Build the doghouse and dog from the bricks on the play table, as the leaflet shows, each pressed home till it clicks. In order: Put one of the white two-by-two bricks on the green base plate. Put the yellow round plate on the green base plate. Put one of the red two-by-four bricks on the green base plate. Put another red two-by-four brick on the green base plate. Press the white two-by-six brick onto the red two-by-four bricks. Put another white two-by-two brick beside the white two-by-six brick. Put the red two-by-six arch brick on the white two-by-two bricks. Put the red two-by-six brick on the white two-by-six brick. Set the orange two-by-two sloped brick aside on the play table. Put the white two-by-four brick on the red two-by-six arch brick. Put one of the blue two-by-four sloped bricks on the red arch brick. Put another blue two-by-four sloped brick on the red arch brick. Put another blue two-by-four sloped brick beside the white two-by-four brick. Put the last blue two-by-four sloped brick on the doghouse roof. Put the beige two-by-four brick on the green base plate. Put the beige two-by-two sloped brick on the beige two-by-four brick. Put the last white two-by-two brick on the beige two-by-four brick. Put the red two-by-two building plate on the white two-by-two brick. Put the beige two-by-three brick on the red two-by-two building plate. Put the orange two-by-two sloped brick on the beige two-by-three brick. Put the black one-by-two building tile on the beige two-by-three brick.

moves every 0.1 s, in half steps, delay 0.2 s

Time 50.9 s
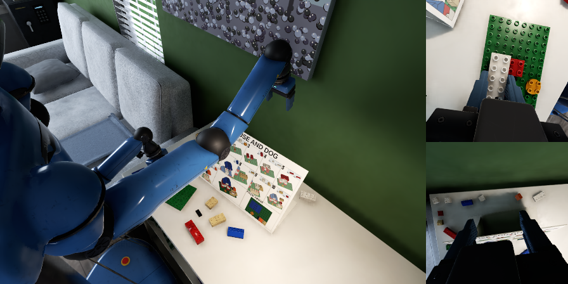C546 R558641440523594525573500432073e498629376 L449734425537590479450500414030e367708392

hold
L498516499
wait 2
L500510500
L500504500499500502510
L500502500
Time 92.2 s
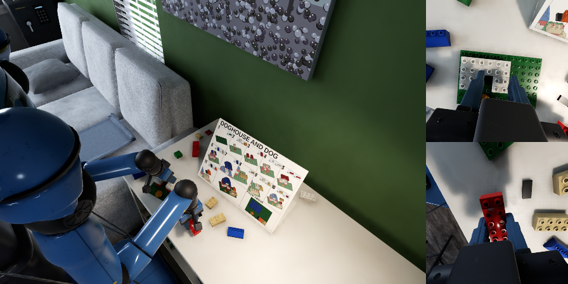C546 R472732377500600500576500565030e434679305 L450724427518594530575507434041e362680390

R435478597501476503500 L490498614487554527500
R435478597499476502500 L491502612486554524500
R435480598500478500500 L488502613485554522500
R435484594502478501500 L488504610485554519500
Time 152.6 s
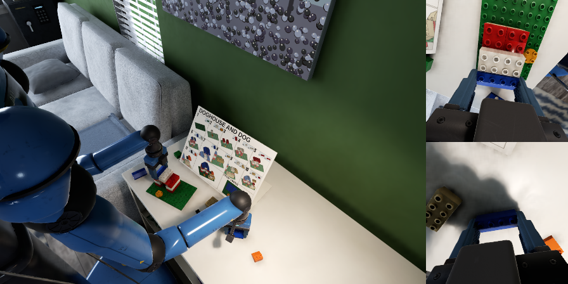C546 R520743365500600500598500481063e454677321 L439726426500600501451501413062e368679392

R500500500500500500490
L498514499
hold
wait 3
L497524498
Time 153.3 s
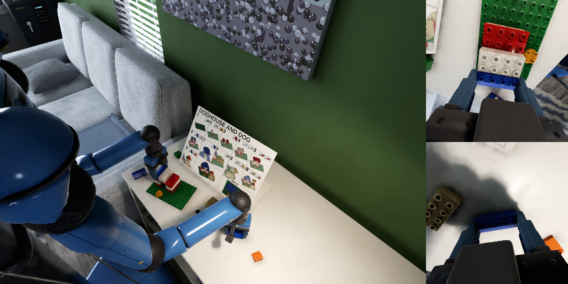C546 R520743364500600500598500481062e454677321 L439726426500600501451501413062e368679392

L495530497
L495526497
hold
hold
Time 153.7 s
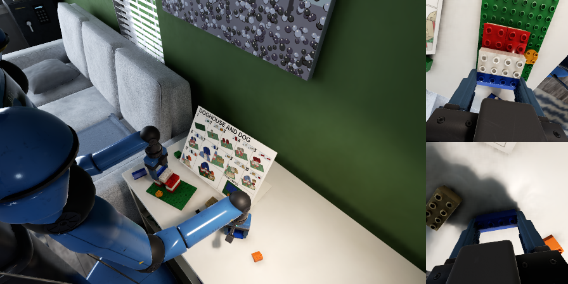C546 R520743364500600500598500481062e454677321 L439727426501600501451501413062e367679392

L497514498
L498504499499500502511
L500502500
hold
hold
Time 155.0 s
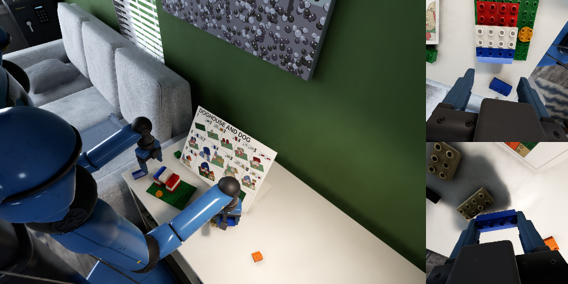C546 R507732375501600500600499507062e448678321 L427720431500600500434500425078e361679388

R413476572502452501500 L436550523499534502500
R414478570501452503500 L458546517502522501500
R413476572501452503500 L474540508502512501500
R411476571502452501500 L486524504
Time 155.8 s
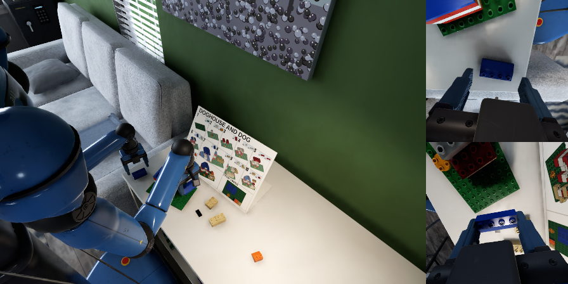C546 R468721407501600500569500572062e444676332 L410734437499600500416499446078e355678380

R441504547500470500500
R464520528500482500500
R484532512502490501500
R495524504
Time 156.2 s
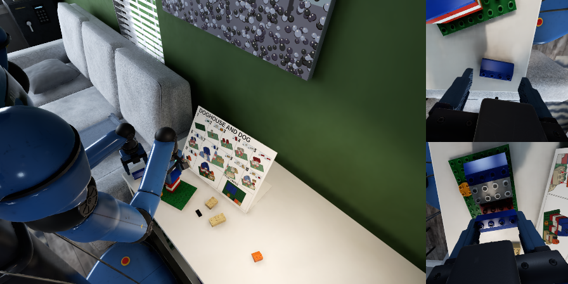C546 R455723418501600500550500587062e441674340 L410734437499600500416499446078e355678380

hold
hold
hold
R496502502 L501518498
R494504503 L504538498501500498500
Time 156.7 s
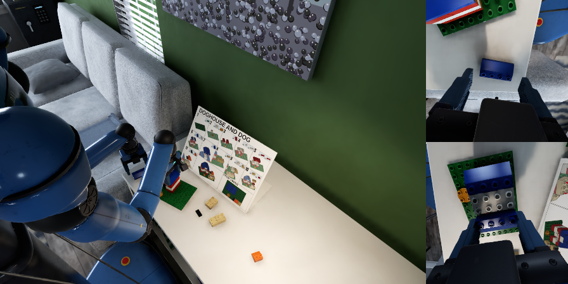C546 R454725418500600500549500587062e441674339 L410734437499600500416499446078e355678380

R495502504 L501540498
R496502502 L500534500500500500460
R497504501 L500522500500500500460
R500506500 L500508500500500500460
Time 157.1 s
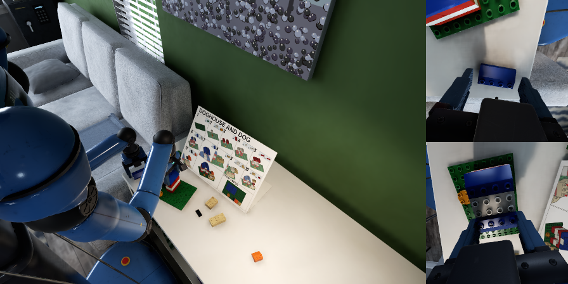C546 R453725419500600500549500587062e441674340 L411741436500600500416500446078e355678380

R501508498 L501502498
R501510498
R499512497 L500500500500500500460
R499514497 L499500502500500500490
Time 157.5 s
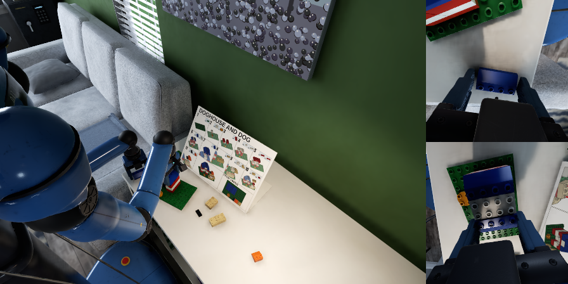C546 R453726419500600501549499587062e441674340 L411743436500600500416500446063e355678380

L500500500500500500490
L502500501500500500490
hold
hold
hold
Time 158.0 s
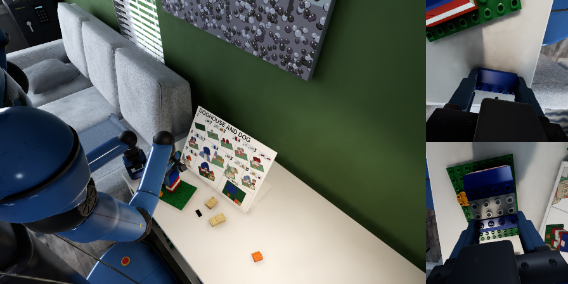C546 R453726419500600501549499587062e441674340 L411743436500600500416500446062e355678380

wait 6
R499524495
R500530493
R500528493 L501500503
hold
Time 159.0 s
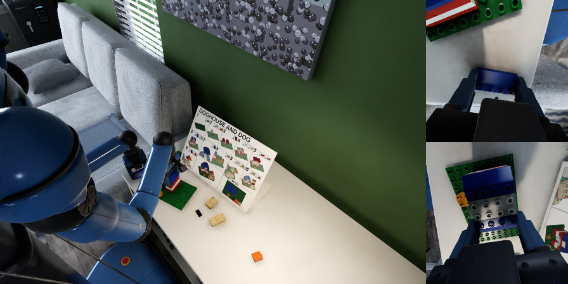C546 R453727419500600501549499587063e441674340 L411743436500600500416500446062e355678380

hold
hold
R500514496
R499504497497500501511
R499502497
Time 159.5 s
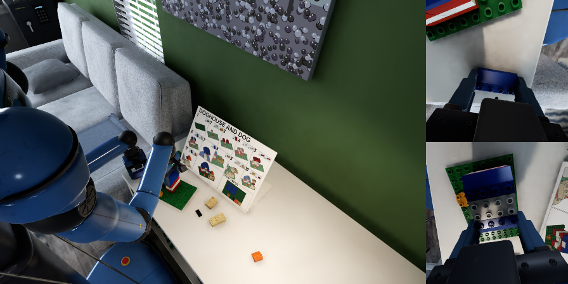C546 R453727419500600501549499587062e441674340 L411743436500600500416500446062e355678380

hold
hold
R500500500
hold
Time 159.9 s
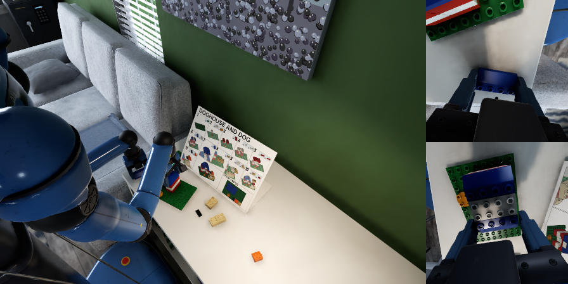C546 R453728418500600500549500587073e441674339 L411743437500600500416500446062e355678380

R500496500 L500496500
R500478500 L501476498
R505458496 L505450496500498500500
R521446475 L522428490500492500500
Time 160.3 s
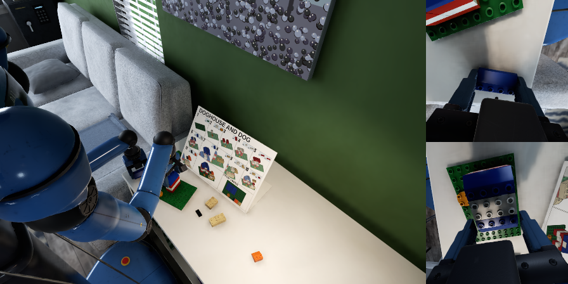C546 R453725419500600500549500587073e441674340 L411741437500600500416500446062e355678380

R541450452 L545418482500484500500
R558474434 L570426473500476500500
R571500423 L589442466500470500500
R573516420 L599458460497464501500
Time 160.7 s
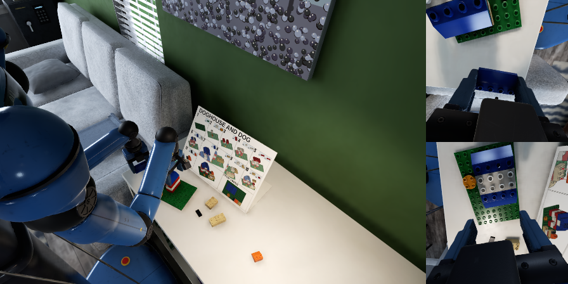C546 R463716407500600500549500587073e443676334 L423723432500600501425501434062e357679385

R571522421 L601468461498464499500
R570526422 L593480463498468499500
R568528426 L578492469498472499500
R557530436 L556508479500480500500
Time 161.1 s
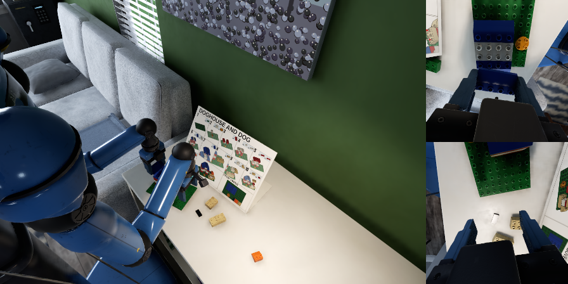C546 R479721390499600500549500587073e443678322 L443717423499600500444500417062e371679393

R545532450 L535520488500488500500
R529532466 L516516493499494497500
R516532479
R508520491
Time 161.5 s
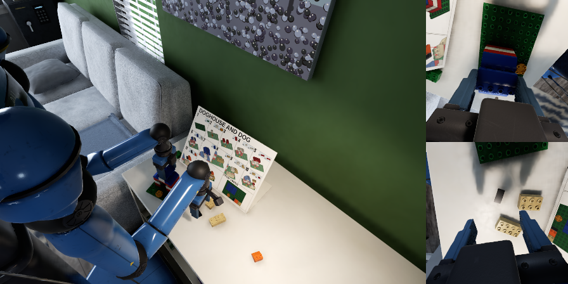C546 R488728380499600500549500587073e441679316 L450720420500600500451500413062e377679395

hold
hold
L499504502
L497506501500498500500
L497506501
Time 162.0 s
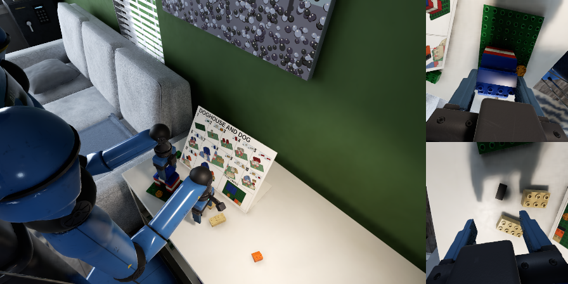C546 R488729379500600500549500587073e441679316 L450720421500600500451500413062e376679395

L498506499
L498510499
L500512500
L498514499
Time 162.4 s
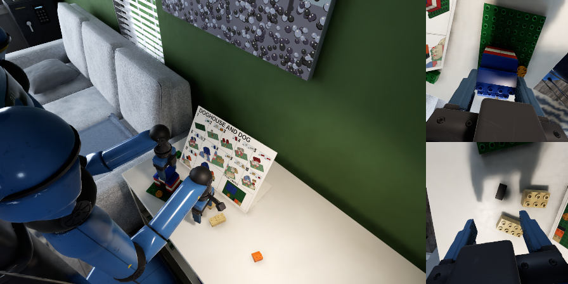C546 R488729379500600500549500587073e441679316 L449721421500600500451500413062e376679395

L498516499502500501500
hold
hold
L500508500
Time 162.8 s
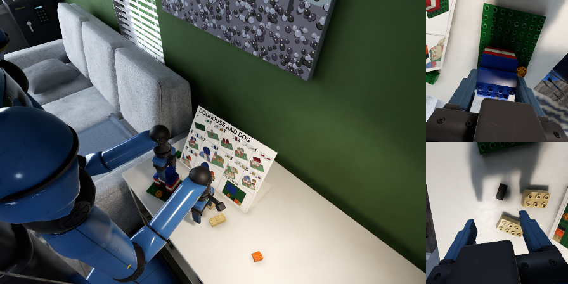C546 R488729379500600500549500587073e441679316 L449721421501600500451500413062e376679395

L500500500
L500492500
L500488500
L500490500
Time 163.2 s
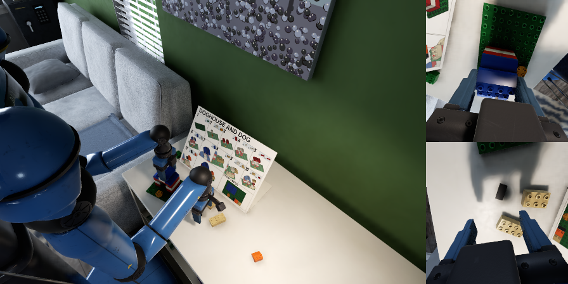C546 R488730379500600500549500587073e441679316 L450720421500600500451500413062e376679395

hold
hold
hold
L500502500
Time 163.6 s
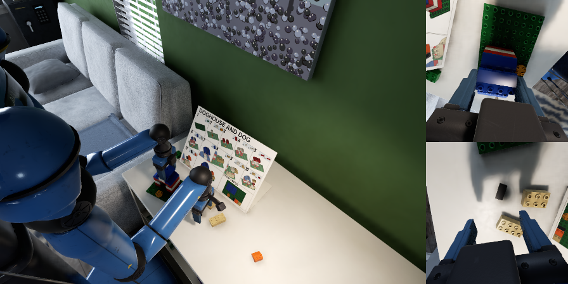C546 R488729379500600500549500587073e441679316 L449720421500600500451500413062e376679395

L501506498
L499508497
L498506499
L500508500
L500512500
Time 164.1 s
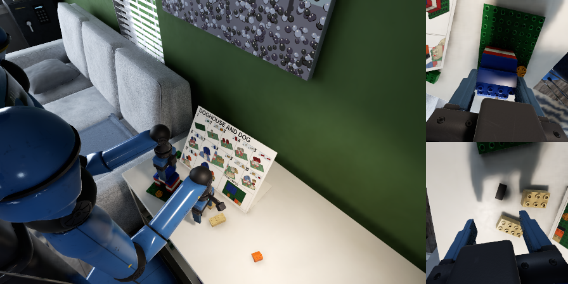C546 R488729379500600500549500587073e441679316 L450721420500600500451500413062e376679395

L498512499
L498514499
hold
hold
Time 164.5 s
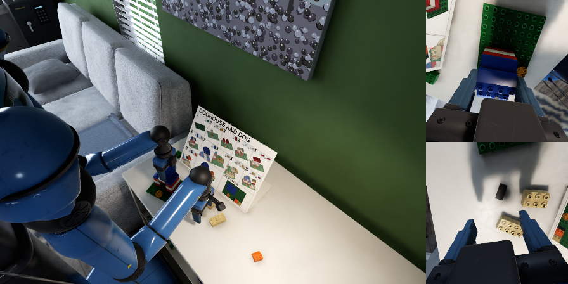C546 R488729379500600500549500587073e441679316 L450722420500600501451501413062e376679395

L496522500
L494530499
L494528499
hold
hold
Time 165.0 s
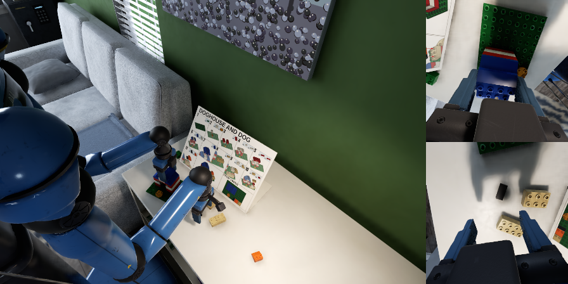C546 R488729379500600500549500587073e441679316 L450722420501600501451501413063e375679395

L497514498
L498504499499500502511
L498502499
hold
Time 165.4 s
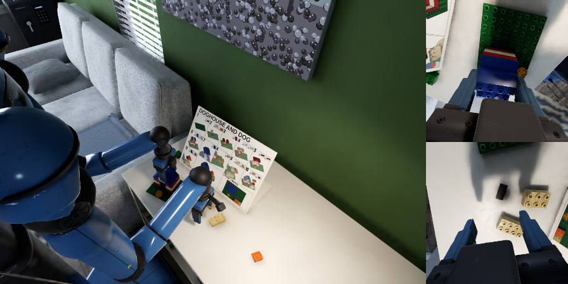C546 R488730379500600500549500587073e441679316 L450722420500600500451500413062e375679395

hold
R500500500
hold
L500496500
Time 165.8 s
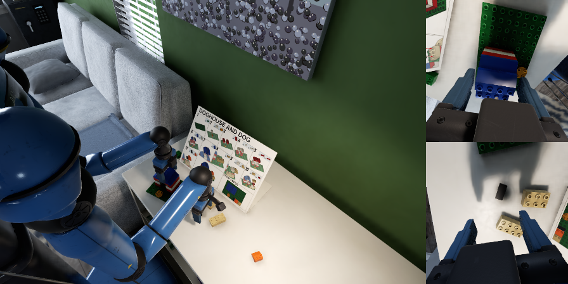C546 R488729379500600500549500587073e441679316 L449723420500600500451500413073e375679395

L502474501
L500452507502496497500
L499446530511474488500
L497450554520452477460
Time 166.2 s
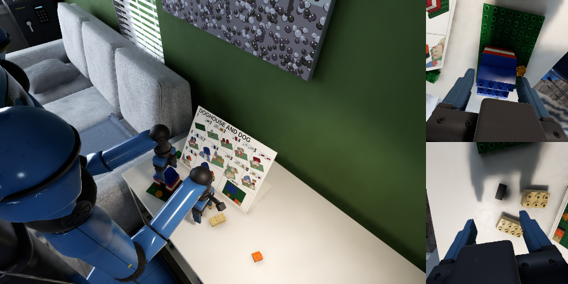C546 R488730379500600500549500587073e441679316 L450717421501600501452501412073e376679395

L496464567522440466460
L497480574521436459460
L496490576519436455460
L497494574516436452460
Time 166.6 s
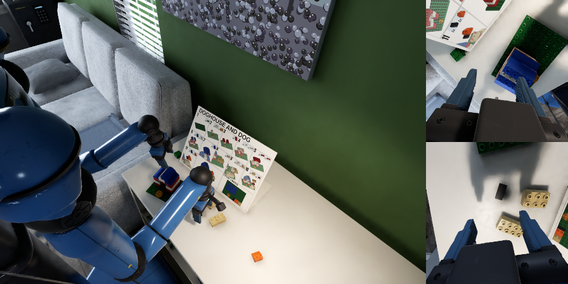C546 R488730379500600500549500587073e441679316 L449709435520596520496521402052e369679393

L500494576514440448462
L504494581509444443500
L515494591506448441500
L528494601502454444500
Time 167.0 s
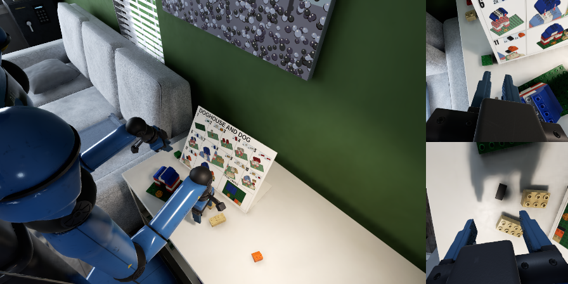C546 R488730379500600500549500587073e441679316 L449707452541581543549520415008e359679387

L545496602501468457500
L561500595500482475500
L566506582500492488500
L559514566
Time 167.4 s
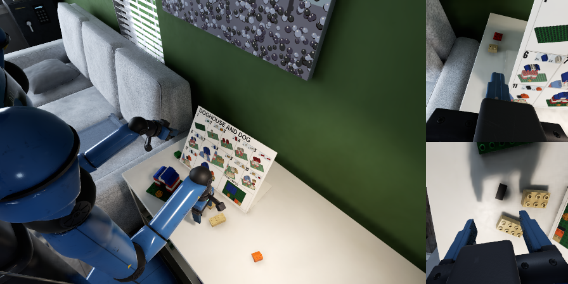C546 R488730379500600500549500587073e441679316 L460707476552565555573500432000e367679392

L540526543
L522530522
L509520508
L503506502
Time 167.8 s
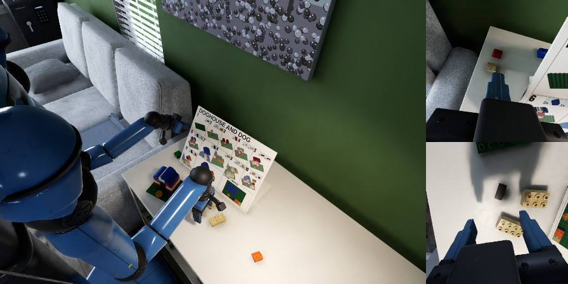C546 R488730379500600500549500587073e441679316 L468712485552565556573500432000e377678400

hold
hold
L509500492
L516500484
L520500481
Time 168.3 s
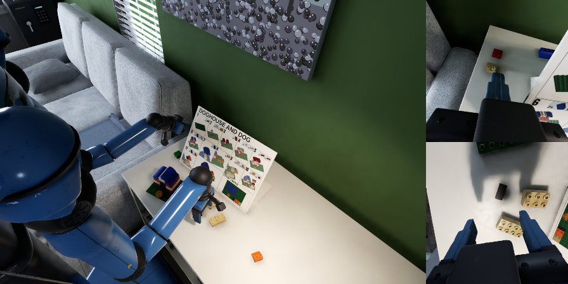C546 R488730379500600500549500587073e441679316 L469713485552565556573500432000e377678401

L520500481
L521502480
L521502480
L525500477
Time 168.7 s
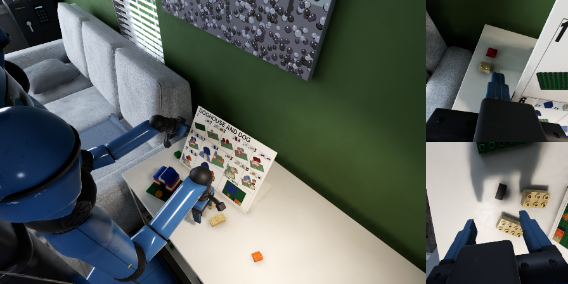C546 R488730379500600500549500587073e441679316 L473713481552565556573500432000e378678400

L528500475
L530500471
L529498473
L529498473
